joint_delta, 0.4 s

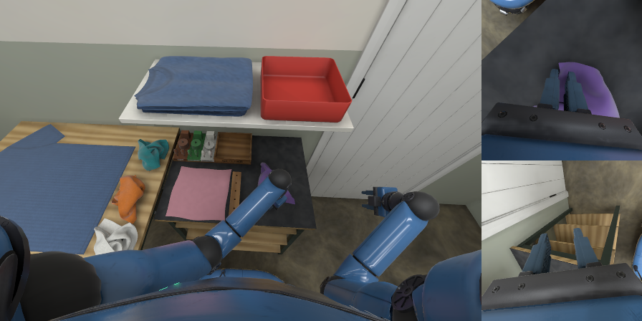R joints 45 3 117 20 -98 -128, 434 -460 111, 48 0 -88, -88 0 -48, 38. L joints -43 20 81 -3 -101 -3, 436 -101 13, 4 4 -100, 72 70 5, 14. Torso joints 619. Head 3 54. Camera 103 3 795, 58 3 -81, 5 -100 0

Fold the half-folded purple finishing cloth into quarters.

L505500500500500495496 E501500
